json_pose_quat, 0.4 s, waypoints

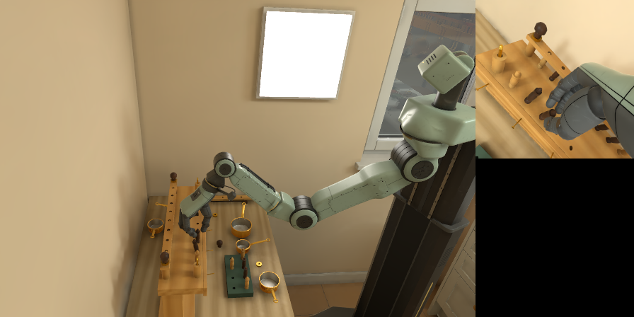R 728 -273 308, -12 1 -99, 99 -11 -12, 16, tips 19 38 148, 31 73 150, 8 74 149, -13 51 70. Base. Camera 1056 593 1147, -41 -76 -51, -89 45 5
{"arm": {"position": [0.728, -0.273, 0.308], "rotation": [0.043, -0.745, -0.664, 0.039], "gripper": 0.016, "thumb": [0.019, 0.038, 0.148], "index": [0.031, 0.073, 0.150], "middle": [0.008, 0.074, 0.149], "ring": [-0.013, 0.051, 0.070]}, "base": [0.000, 0.000, 0.000]}

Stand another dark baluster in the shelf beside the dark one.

{"arm": {"position": [0.728, -0.273, 0.327], "gripper": 0.005, "thumb": [0.020, 0.045, 0.148], "index": [0.031, 0.069, 0.150], "middle": [0.008, 0.070, 0.149], "ring": [-0.014, 0.048, 0.080]}}
